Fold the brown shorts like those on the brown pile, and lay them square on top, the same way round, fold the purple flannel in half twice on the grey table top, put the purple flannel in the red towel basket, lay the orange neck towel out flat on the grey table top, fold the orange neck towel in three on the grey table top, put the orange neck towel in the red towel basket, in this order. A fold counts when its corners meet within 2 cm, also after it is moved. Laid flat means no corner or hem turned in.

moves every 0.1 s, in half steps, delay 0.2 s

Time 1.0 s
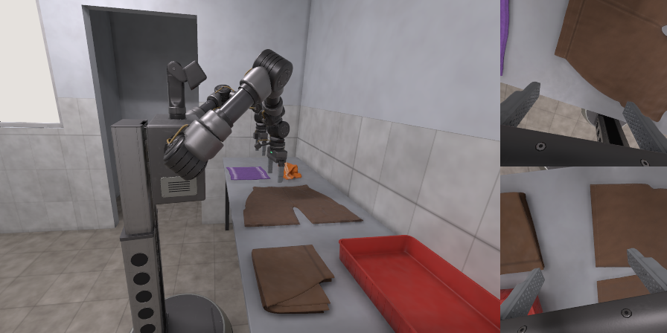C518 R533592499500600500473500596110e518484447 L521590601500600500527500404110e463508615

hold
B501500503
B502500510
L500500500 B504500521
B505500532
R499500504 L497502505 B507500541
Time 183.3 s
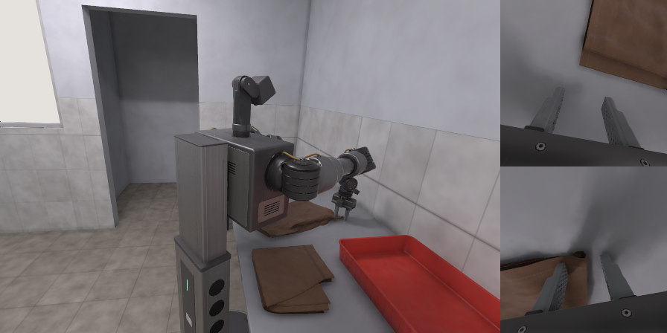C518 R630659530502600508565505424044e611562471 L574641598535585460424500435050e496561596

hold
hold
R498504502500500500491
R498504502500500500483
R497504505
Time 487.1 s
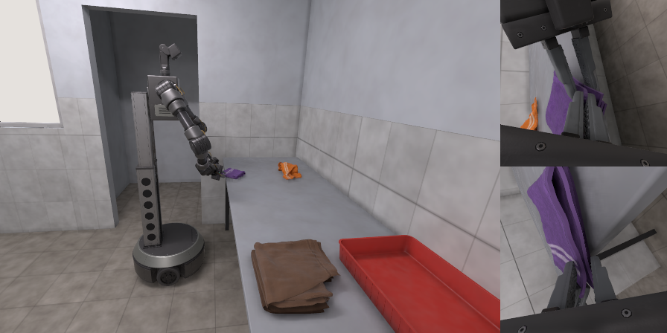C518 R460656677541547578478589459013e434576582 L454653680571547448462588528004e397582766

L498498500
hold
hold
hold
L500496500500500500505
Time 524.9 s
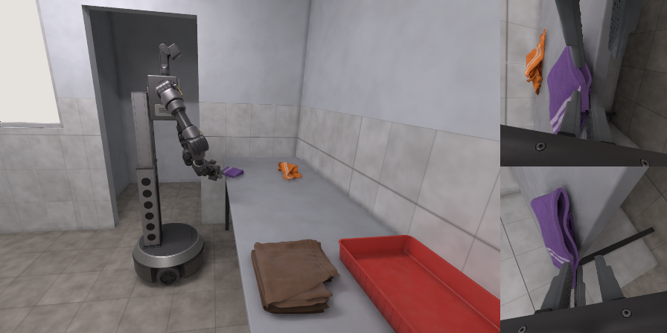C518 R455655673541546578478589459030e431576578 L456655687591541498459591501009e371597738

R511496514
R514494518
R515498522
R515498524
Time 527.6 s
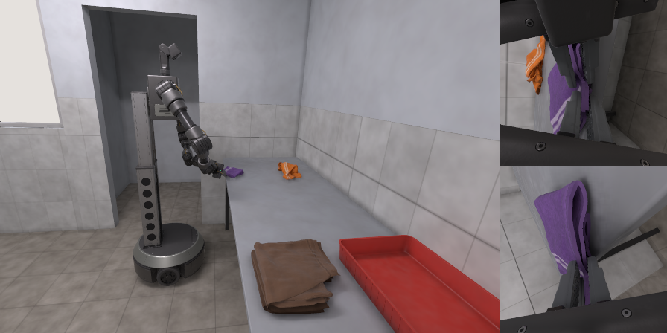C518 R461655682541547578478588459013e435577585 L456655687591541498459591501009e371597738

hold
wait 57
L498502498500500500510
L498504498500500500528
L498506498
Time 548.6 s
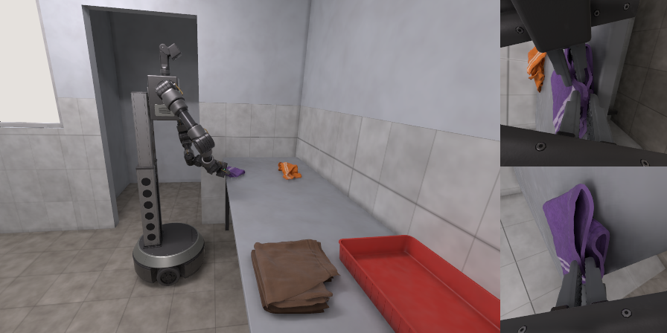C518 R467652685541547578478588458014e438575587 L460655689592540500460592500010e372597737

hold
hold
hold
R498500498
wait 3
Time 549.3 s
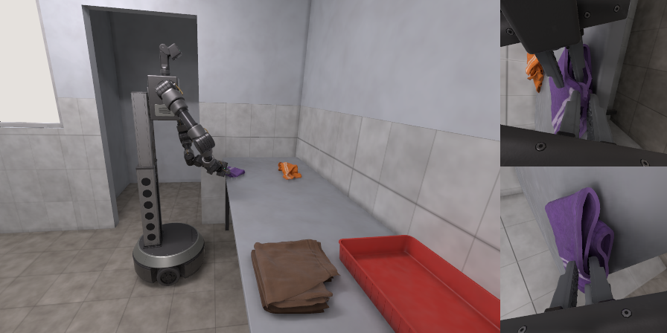C518 R467652685541547578478588458016e438575587 L459655689591541500459591501010e372597737

hold
R497500496
R492500491
R489500486e500496490
R487500476e499494484
R485498468500500500503
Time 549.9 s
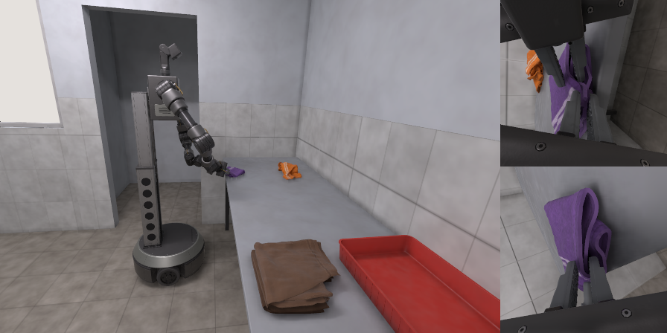C518 R466652684541547578478588458016e438575586 L459655689591541500459591501010e372597737

R481496459
R478494451500500500509
R478490439
R477484429500500500507
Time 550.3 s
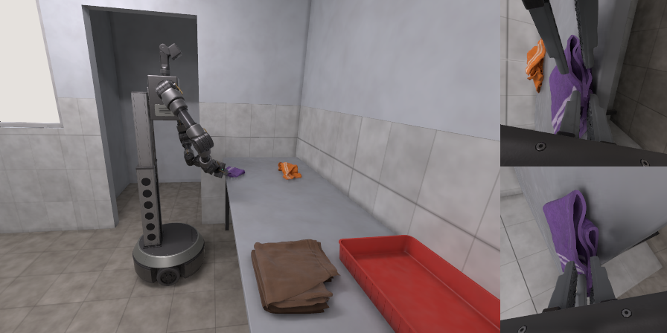C518 R463652678541547578478588458025e437573582 L459655689591541500459591501010e372596737

R484480432501500504500 L500498500500502502500
R494478440501502506508 L500492500499504506500
R509476453503504514500e511462461 L505470503500506512500e518494549
R517476464504504520508 L509448506501508516500e528490568
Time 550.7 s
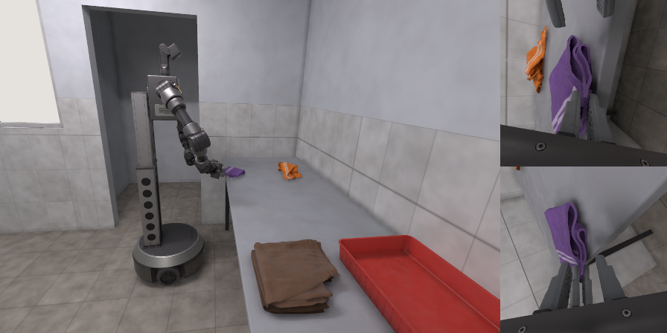C518 R460648665540548578477588458039e435569571 L459655689591541499459591501010e372596737

R527476474503504524500 L514428509502510520500
R530476478503504524506 L516422511500510520500
R533472481503506526500 L518424511502512520500
R533472483504508530505 L520434510504514520500
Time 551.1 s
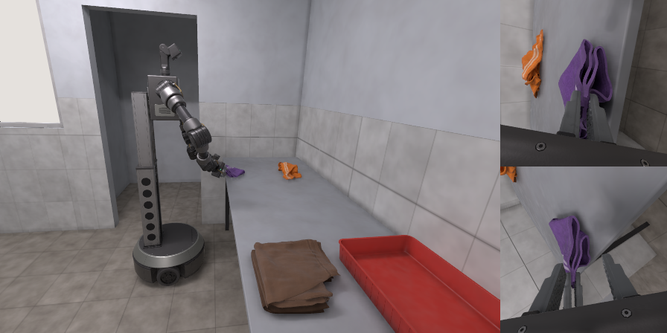C518 R463644658537551578465585461054e437562564 L461644690586551495449586504009e377595749

R535470491503510534500 L522442510504516520500
R539468492503510536506 L527446513504518520500
R542466496503510536500 L529448514504518520500
R544466495503510536505 L531450514504518520500
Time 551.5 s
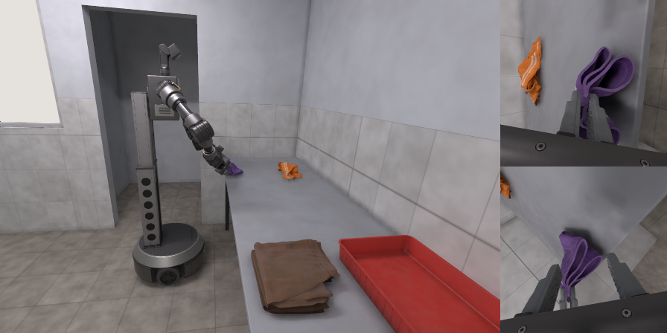C518 R470638655530556577446577465065e441554560 L465632692577562488439578511009e383591760

R542466498503510534500 L533452512502516520500
R539468500503510534504 L531458512500514522500
R535472503500508531500 L529462512497504525500
R531474504499508525500 L526468515491494526500
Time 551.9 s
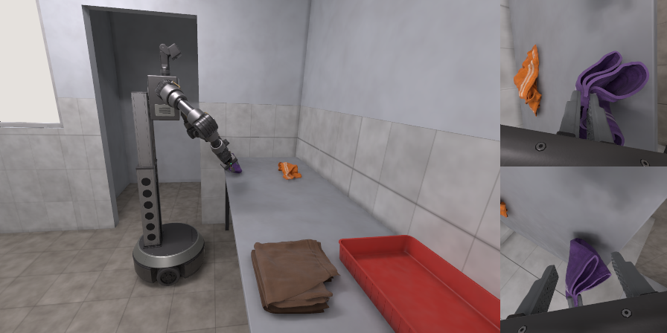C518 R478632655521561577427562471075e446546559 L472622694567572481431570519009e384589764

R521482504499506515500 L515482511493492518500e503508426
R509492502 Le514496481
R502498502498500502504 L503496504501498504500e524490509
R511490504498502509500 L514486507494494511500e520494447
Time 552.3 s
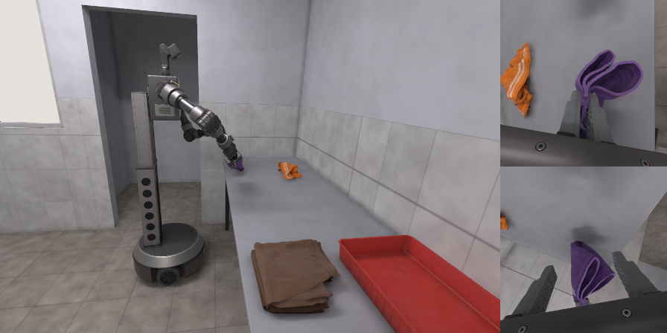C518 R484628655516563576417551475074e450541561 L476617696557579479422560514009e382593746

R521482504499506515500 L523478512490488520500e523492391
R519484502500506512500 L517482505489490518500e527488411
R508494498 Le533484479
Le535484530
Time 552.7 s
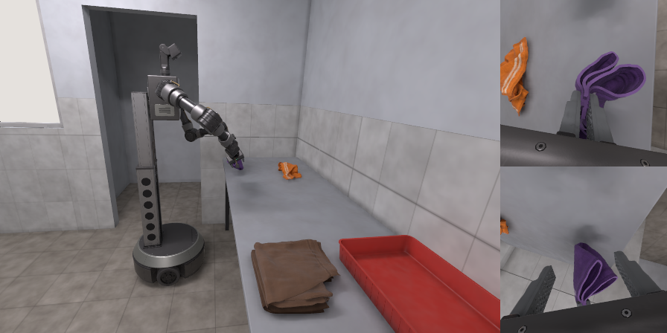C518 R486625656514565575414545477078e451540562 L479614698552583478416554508009e386592739

L499500504500500502500e537482543
Le540478547
R500500500 Le541474553
Le542470559
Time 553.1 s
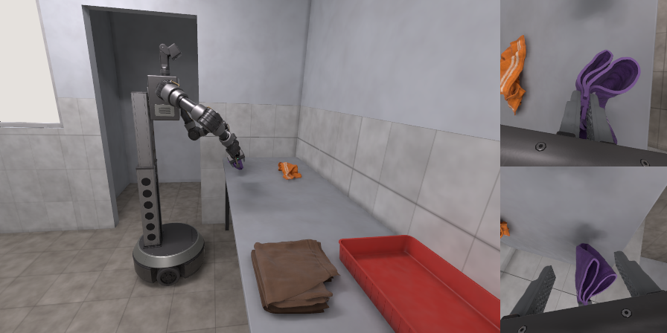C518 R486625656513565575413544477078e452539562 L479613698550584479415553507009e393589741

Le545464560
Le545460562
Le547454560
Le548448558
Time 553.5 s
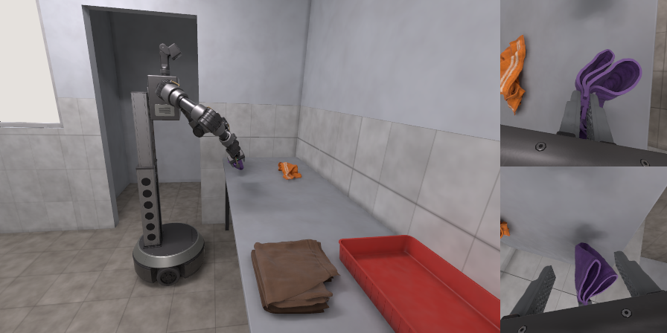C518 R487625656513565575413544477078e452539562 L479614698550584479415553507009e400583752

Le548444554
Le549440549
Le548436543
R502498500498502502504 L500498500498498502500e548434535
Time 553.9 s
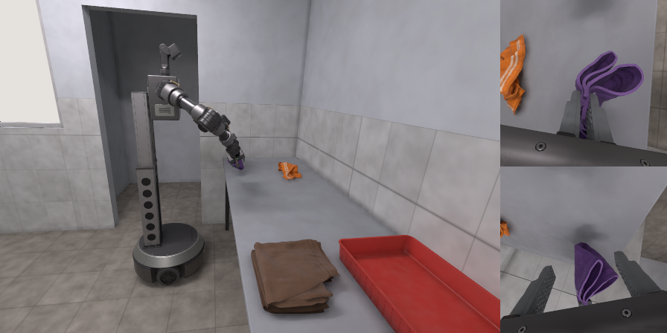C518 R487625656513565575413544477078e452539562 L479614698550584479415553507009e409574764

R511490504498504511500 L511488506494494511500e548436517
R522480506500506518508 L523478512488488523500e546444497
R528476507498508523500 L531472512486484531500e542452485
R528476509498510523500 L531474512486484531500e540452484
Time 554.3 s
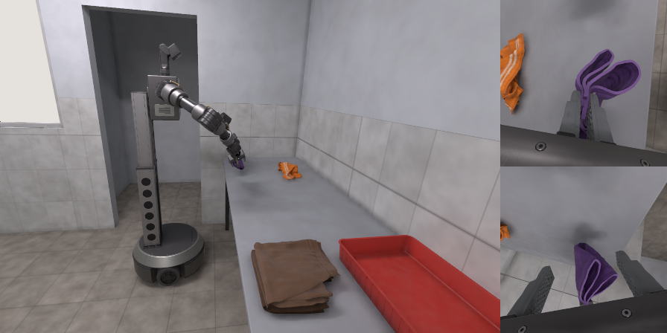C518 R488624656512566574411540479087e452539562 L480612699548585478413550504009e418561771

R524478509498510521500 L529476511486484529500e539446490
R518480509498508519503 L522480510489486525500e534446495
R513486505499506515500 L516486507491490518500e526456497
R509490504500504508500 L511492504494494511500e516470499
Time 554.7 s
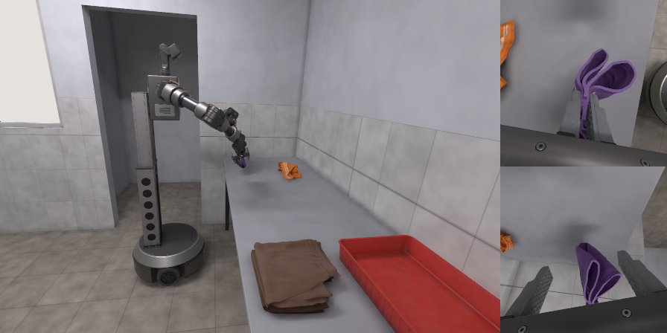C518 R493620657507568573405527484090e456535566 L486608701533591473406531490009e426552768

hold
R500498502 L502498500
hold
hold
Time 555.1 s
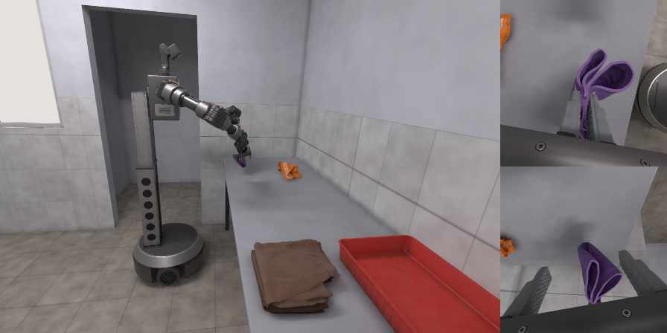C518 R495618658505569572403521486089e457534567 L488606702528592471404525486009e430545768

hold
hold
hold
hold
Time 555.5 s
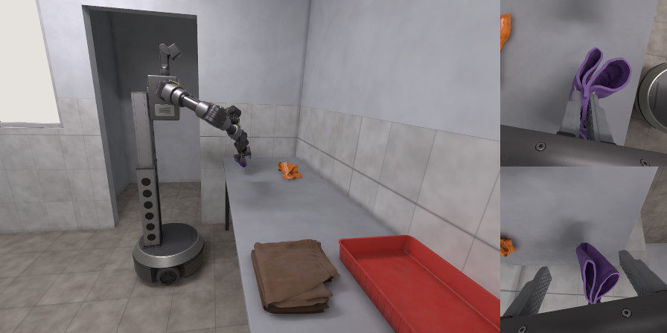C518 R494618658505569572403521486089e457534567 L488606702528592471404525486009e430545768

hold
hold
R497498505
R495494513500502500500
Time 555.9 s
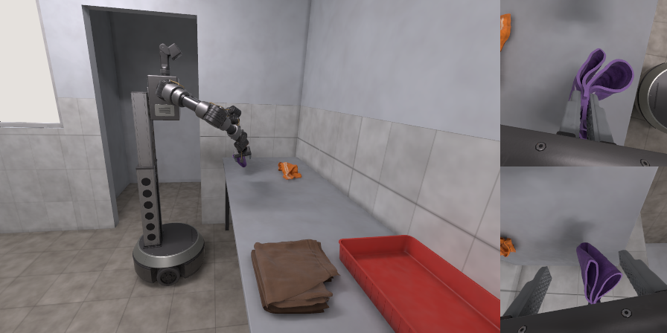C518 R494618658505569572403521486089e457534567 L488606702528592471404525486009e430545768

R487486527500504500500e505494505
R482480540500506498500e508494509
R476474552500508498500
R473472559500510498500
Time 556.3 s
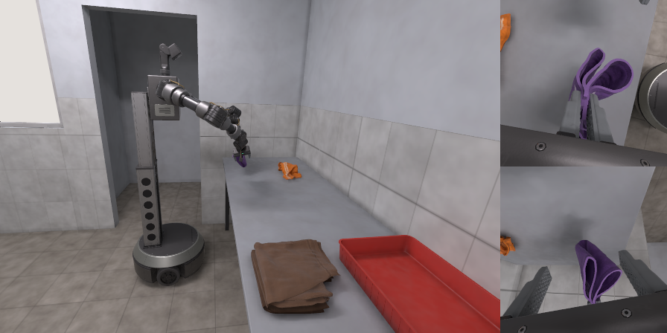C518 R493616662506569572403521488089e458534568 L488606702528592471404525486009e430545768

R472470561500510498500
R470472561500510498500
R472474555500510498500
R477476548502508498503
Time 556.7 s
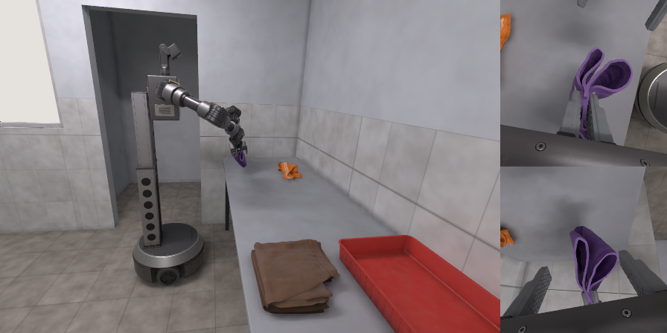C518 R488611673512569572403523494089e459534570 L488606702528592471404525486009e430545768

R483482536502506498500
R488490523
R494496511
hold
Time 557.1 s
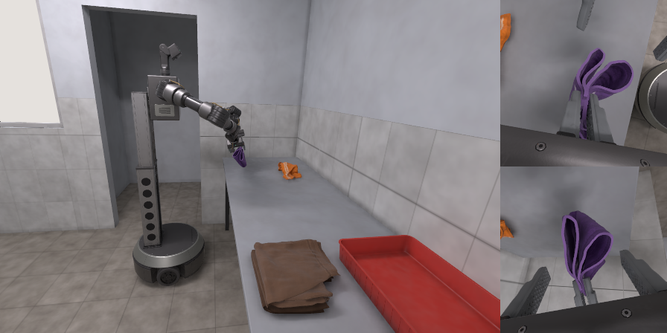C518 R484607681517568571403524499092e461535574 L488606702528592471404525486009e430545768

hold
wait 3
R499502504e506494509
R500506512e507500515
R499514527e508510527
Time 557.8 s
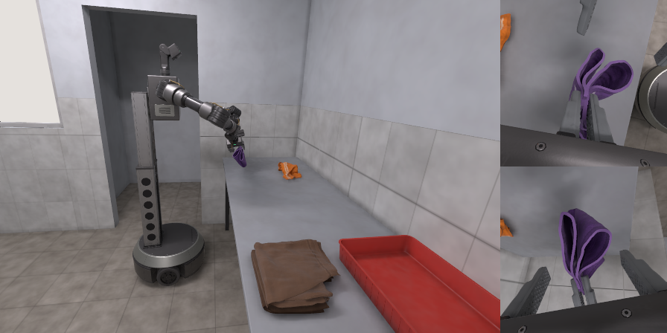C518 R483607682517568571403524499092e461535575 L488606702528592471404525486009e430545768

R499522537
R499528545
R499532547
R501536547
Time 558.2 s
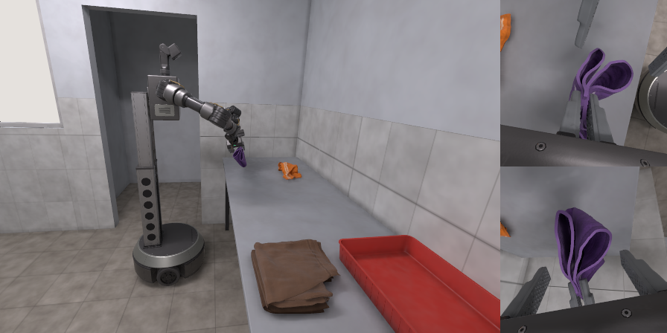C518 R483609686517568571403524499092e463537580 L488606702528592471404525486009e430545768

R505538546
R508536537
R508528529500500500486
R509516516
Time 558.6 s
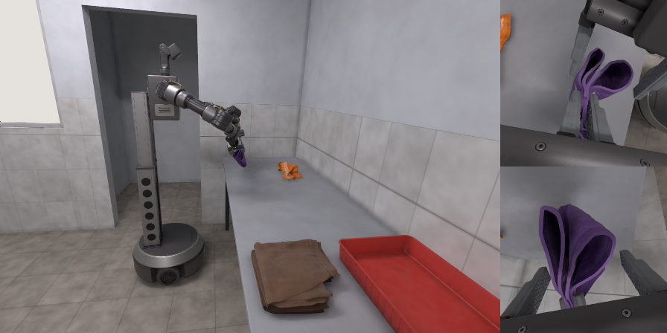C518 R484616696516568571403524499092e463542589 L488606702528592471404525486009e430545768

R507508507500502500477
R508500500
R508500498500500500490
R507500496500500500490
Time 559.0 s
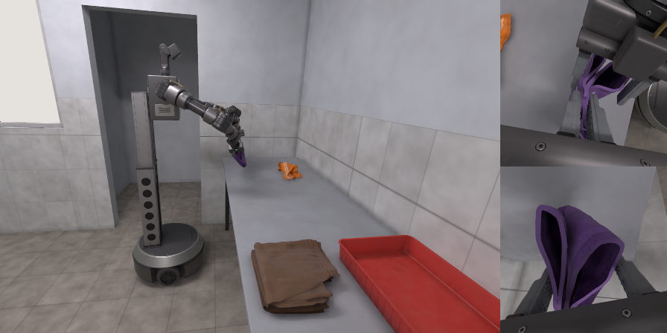C518 R485620700517568571403524499065e463545594 L488606702528592471404525486009e430545768

R507502496500500500490
R509502494500500500490
R511504492500500500490
R509508486500500500490
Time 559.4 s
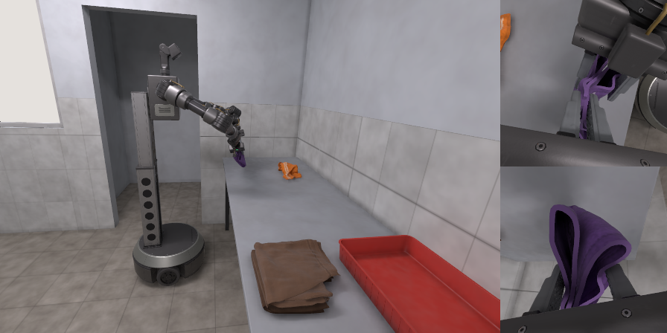C518 R487620699517568571403524500045e463545594 L488606702528592471404525486009e430545768

R507512484500500500493
R507514482
R507514482e501498494
R507514482
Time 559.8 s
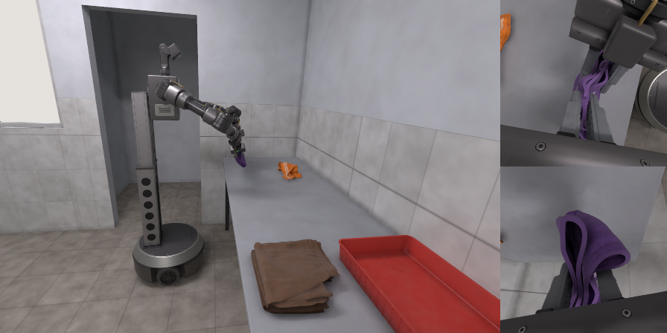C518 R489622697517568571403524500028e463546593 L488606702528592471404525486009e430545768

R507514482
R504514481
R503512483500500500496
R502510487
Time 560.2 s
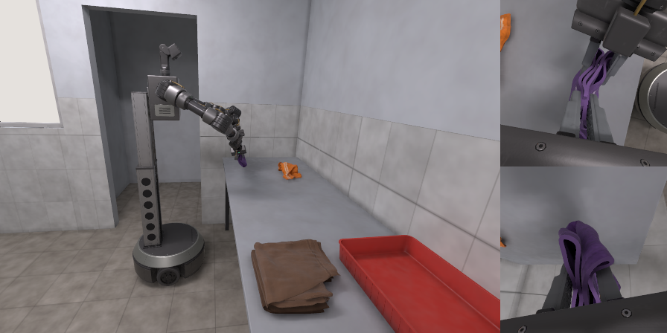C518 R490625694517568571403524500028e463546592 L488606702528592471404525486009e430545768

R501506494
hold
hold
hold
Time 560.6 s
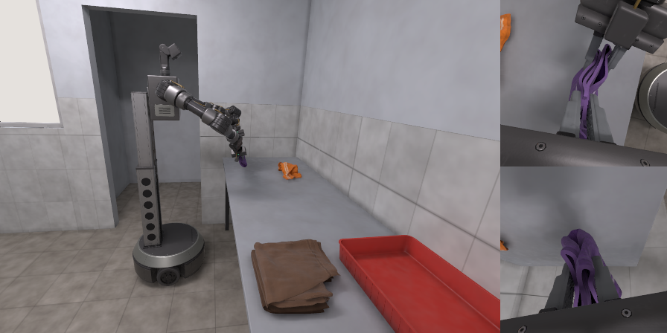C518 R491627691517568571403524500024e462546590 L488606702528592471404525486009e430545768

R500500498
hold
hold
hold
hold
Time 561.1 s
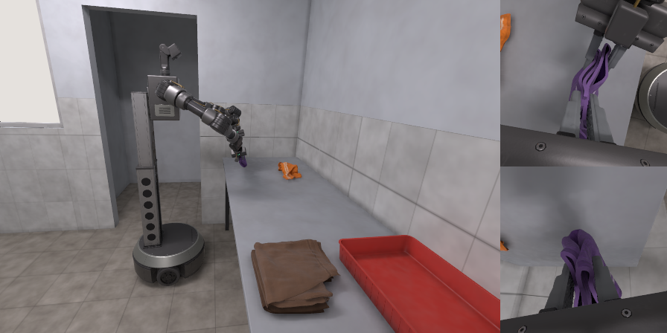C518 R491627691517568571403524500024e462546590 L488606702528592471404525486009e430545768

L498500500500500498500
L498500500501500494500
L498502500501498485500
L500502500504498479500
L498504502504500471500
L498504500503500467500
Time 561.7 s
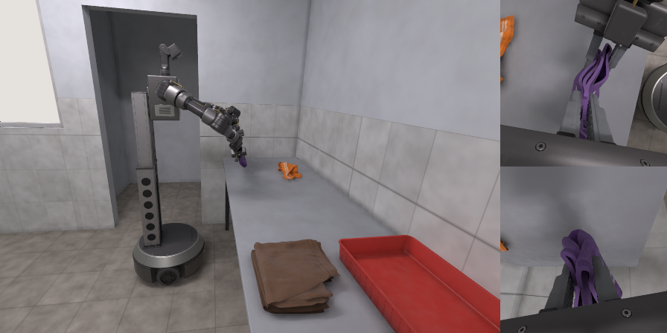C518 R491627691517568571403524500024e462546590 L488606701532590472405529486009e429547769

L498504500505500464500
L498502498505500464500
L496502499505500464500
L496502499505500462500
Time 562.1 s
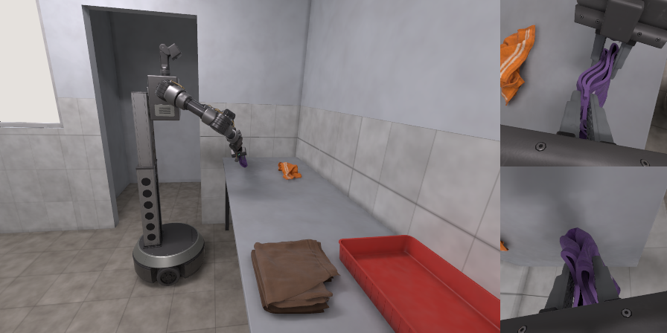C518 R491627691517568571403524500024e462546590 L488607702550583475413548487009e423553775

L496500499505500462500
L496500501505500462500
L496500499505500462500
L496500501505500462500
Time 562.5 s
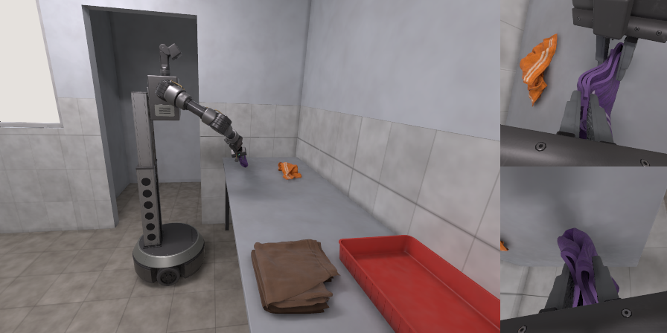C518 R491627691517568571403524500024e462546590 L487608701568570477427567489009e416558780

L498498500503500467500
R500500500500500500505 L498496500502498471500e517490482
L500494500502498477500
L500496500501498484500
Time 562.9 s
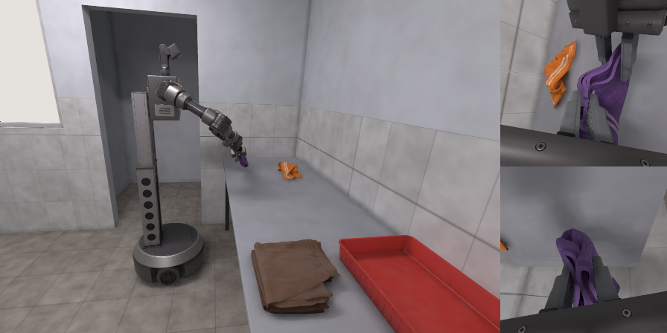C518 R491627691517568571403524500024e462546590 L486609701582554479444582492009e415558782

hold
hold
L500498500502500498500
hold
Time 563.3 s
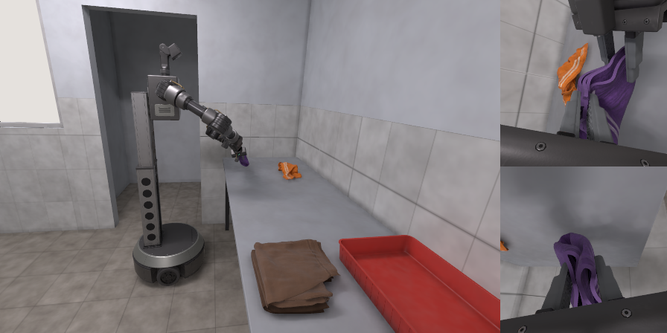C518 R491627691517568571403524500029e462546590 L486608701587545480453588493009e417557779

hold
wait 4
L502498502
hold
hold
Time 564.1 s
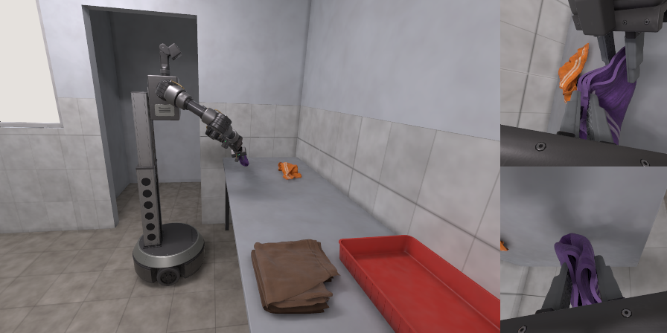C518 R491627691517568571403524500029e462546590 L486608701587545481454588493009e417557779

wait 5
R498500500
R496502501
R492502500
R490502500500500500510
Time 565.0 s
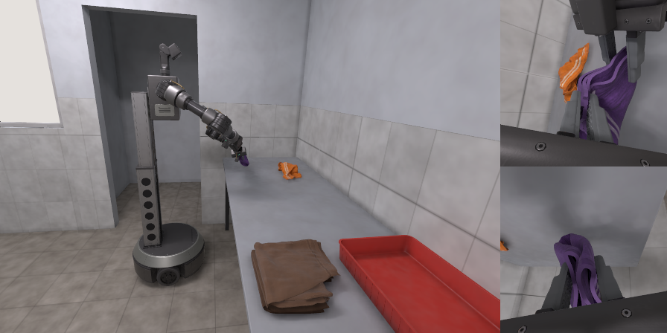C518 R491627691517568571403524500029e462546590 L486608702587545481454588493009e417557779

R489502498
R491500498
R493498497
R493494497
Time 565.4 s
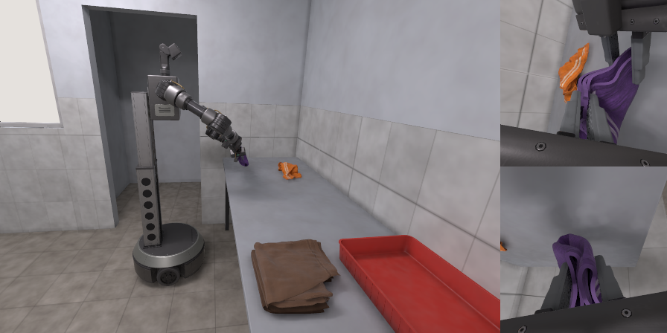C518 R489627691517568571403524500037e461547590 L486608702587545481454588493009e417557779

R495492495
R496488491
R498486490
R498488492
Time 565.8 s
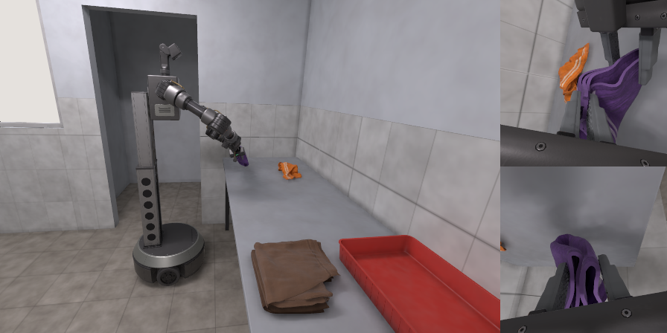C518 R488626690517568571403524500039e461547589 L486608702587545481454588493009e417557779

R499490494
R501494496
R500496498
hold
